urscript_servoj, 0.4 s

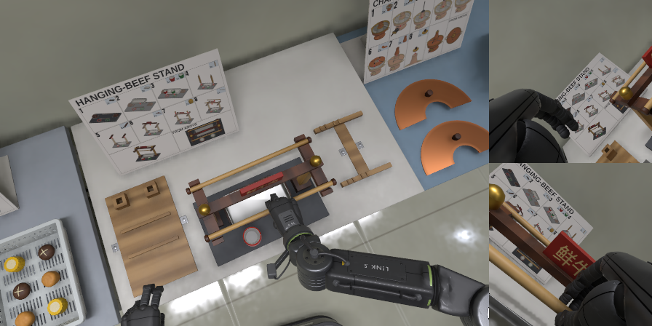R joints 84 5 -105 71 33 -55 86, 655 68 250, 27 4 -96, 95 12 28, 7, tips 12 32 105, 17 51 106, 3 52 106, -8 34 56, -18 33 50. L joints 108 86 -112 123 47 -41 52, 522 341 371, 34 -3 -94, -94 8 -34, 40, tips 12 -13 104, 20 -65 105, 5 -66 105, -8 -33 56, -18 -33 50. Torso joints 841. Base. Camera 560 164 1047, 28 -7 -96, -25 -97 0
servoj([1.4599, 0.0860, -1.8360, 1.2305, 0.5696, -0.9652, 1.5015]) # right
rq_move(234) # right
set_thumb([0.012, 0.032, 0.105]) # right
set_index([0.017, 0.051, 0.106]) # right
set_middle([0.003, 0.052, 0.106]) # right
set_ring([-0.008, 0.034, 0.056]) # right
set_little([-0.018, 0.033, 0.050]) # right
servoj([1.8803, 1.5044, -1.9474, 2.1460, 0.8199, -0.7215, 0.9089]) # left
rq_move(129) # left
set_thumb([0.012, -0.013, 0.104]) # left
set_index([0.020, -0.065, 0.105]) # left
set_middle([0.005, -0.066, 0.105]) # left
set_ring([-0.008, -0.033, 0.056]) # left
set_little([-0.018, -0.033, 0.050]) # left
set_torso([0.841])
set_base([0.000, 0.000, 0.0000])

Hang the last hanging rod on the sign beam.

servoj([1.4366, 0.0780, -1.8409, 1.2105, 0.5468, -0.9531, 1.5119]) # right
rq_move(255) # right
set_thumb([0.012, 0.051, 0.097]) # right
set_index([0.017, 0.043, 0.103]) # right
set_middle([0.004, 0.045, 0.104]) # right
set_little([-0.018, 0.033, 0.049]) # right
rq_move(128) # left
set_thumb([0.013, -0.012, 0.105]) # left
